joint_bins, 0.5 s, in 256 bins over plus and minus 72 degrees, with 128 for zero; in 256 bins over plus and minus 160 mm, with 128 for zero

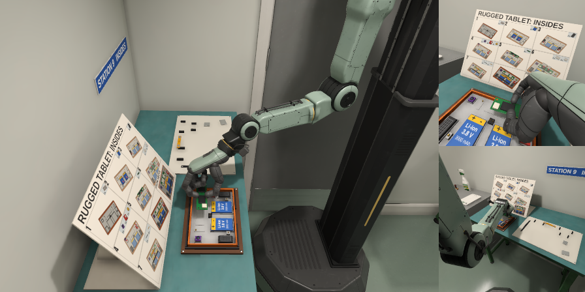R joints -21 -3 90 8 -40 26, 546 245 46, 5 44 -90, 100 -1 5, 7, tips 22 38 129, 25 73 131, 8 54 76, -14 52 67. Torso joints 792. Camera 526 906 761, -4 -79 -61, -100 3 3

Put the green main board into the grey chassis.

116 135 113 112 137 150 0 128 128 128 128 128 128 128 128 128 128 128 128 128
